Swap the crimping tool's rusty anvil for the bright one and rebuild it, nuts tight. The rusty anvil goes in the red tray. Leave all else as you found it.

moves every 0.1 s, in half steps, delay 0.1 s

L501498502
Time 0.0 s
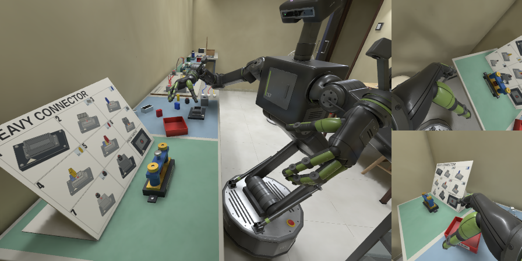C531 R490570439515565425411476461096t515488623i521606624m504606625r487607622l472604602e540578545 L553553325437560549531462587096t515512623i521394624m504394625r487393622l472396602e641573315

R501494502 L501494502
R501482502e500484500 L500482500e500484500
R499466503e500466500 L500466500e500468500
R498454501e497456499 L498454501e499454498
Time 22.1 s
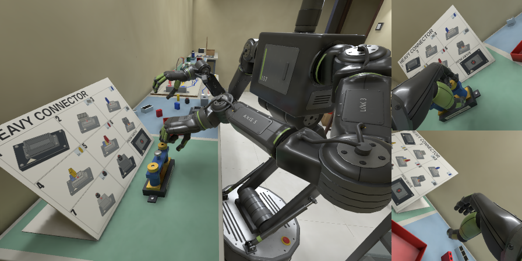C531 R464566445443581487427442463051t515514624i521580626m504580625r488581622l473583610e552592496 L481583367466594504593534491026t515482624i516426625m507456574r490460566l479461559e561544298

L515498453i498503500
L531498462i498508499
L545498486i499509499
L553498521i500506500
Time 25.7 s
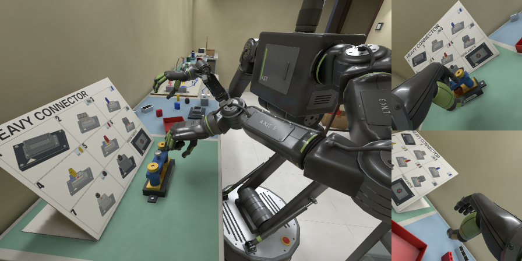C531 R465566444443581487427442463051t515514624i521580626m504580625r488581622l473583610e552592496 L488583360465594503593535492024t515482624i516429625m507456574r490460566l479461559e570543292

L475498546e450508533
L458498515e465494520
L458498487
L470498471
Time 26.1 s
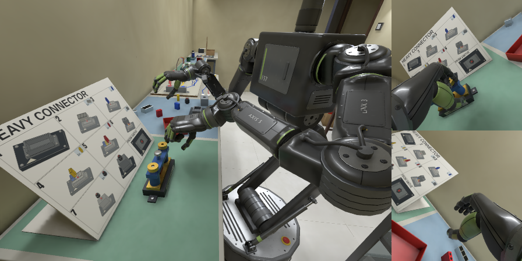C531 R464566445443581487427442463051t515514624i521580626m504580625r488581622l473583610e552592496 L484583369466594503594534492027t515482624i515424625m507456574r490460566l479461559e561545298

L485498460i499497501
L499498453
L516498454
L532498464i498507499
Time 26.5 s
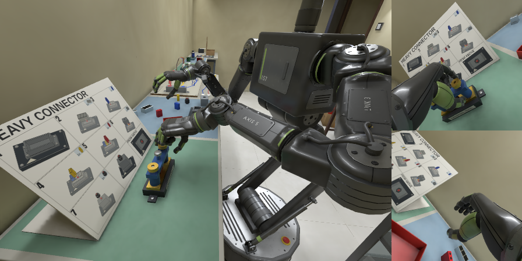C531 R464566445443581486427442463051t515514624i521580626m504580625r488581622l473583610e552592496 L480583363466594503593534491030t515482624i516417626m507456574r490460566l479461559e564543296

L545498486i499508499
L552498519i500505499
L537498546i501501500e484510512
L503498558
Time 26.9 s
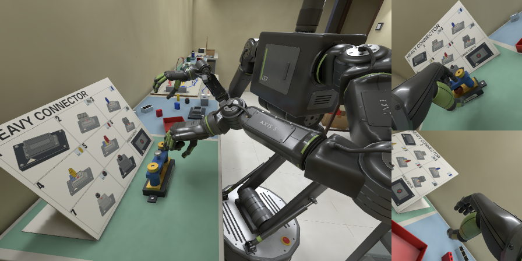C531 R465566444443581487427442463051t515514624i521580626m504580625r488581622l473583610e552592496 L488583360465594503593535492027t515482624i514425625m507456574r490460566l479461559e570544292

L474498547i501499500
L459498516i500499500
L460498486
L470498471
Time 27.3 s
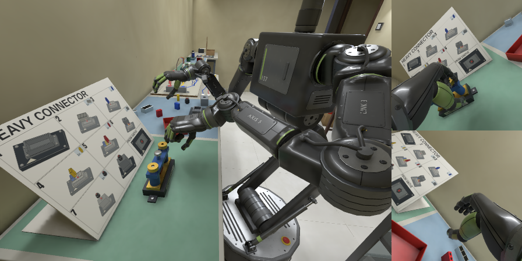C531 R464566445443581487427442463051t515514624i521580626m504580625r488581622l473583610e552592496 L484583369466594503594534492027t515482624i515424625m507456574r490460566l479461559e561546298

L485498460
L499498453
L516498454i498504500
L532498464i499508500
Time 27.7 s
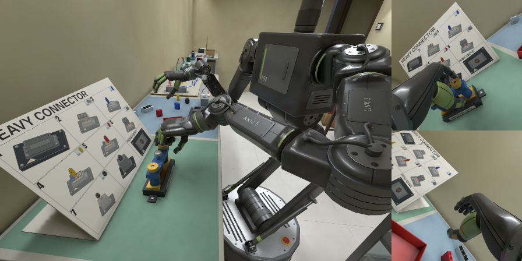C531 R464566445443581486427442463051t515514624i521580626m504580625r488581622l473583610e552592496 L480583363466594503593534491030t515482624i516417625m507456574r490460566l479461559e564544296

L545498486i500509500e530492483
L552496519
L537496546i501500500
L503500558
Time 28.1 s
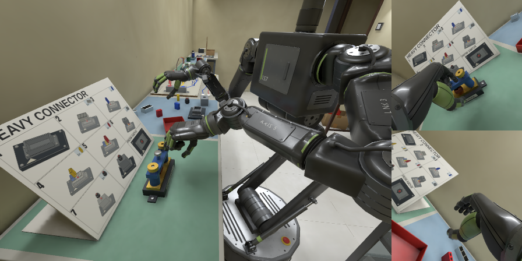C531 R465565444443581487427442463051t515514624i521580626m504580625r488581622l473583610e552592496 L488582360465594503593535492026t515482624i515426625m507456574r490460566l479461559e570543292

L474500547i500498500
L459498516
L460498486
L470498471e502484492
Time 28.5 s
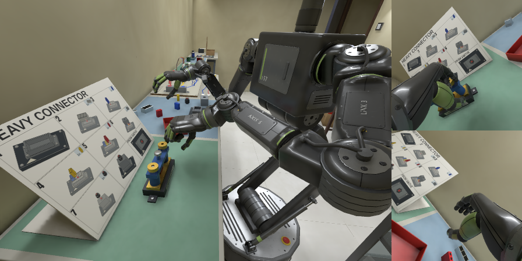C531 R464566445443581487427442463051t515514624i521580626m504580625r488581622l473583610e552592496 L484583369466594503594534492027t515482624i515424625m507456574r490460566l479461559e562546298

L486498462
L501498456
L517498456
L534500467i500507499
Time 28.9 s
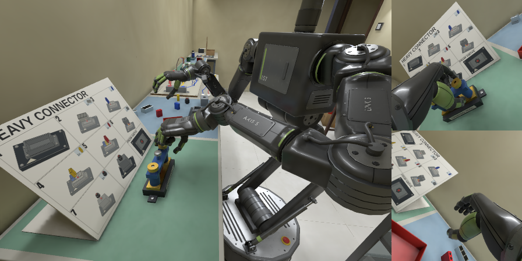C531 R464566445443581487427442463051t515514624i521580626m504580625r488581622l473583610e552592496 L480582362466594503593535492030t515482624i515418626m507456574r490460566l479461559e564543296

L544498489i500507499
L548496519i500504500
L535498547i500500501
L503500558e455514530
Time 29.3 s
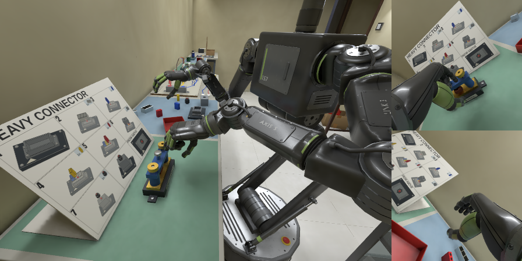C531 R465566444443581487427442463051t515514624i521580626m504580625r488581622l473583610e552592496 L488582360465594503593535492026t515482624i514425625m507456574r490460566l479461559e570544292

L475498546
L459498514i500499500
L458498487
L470498471
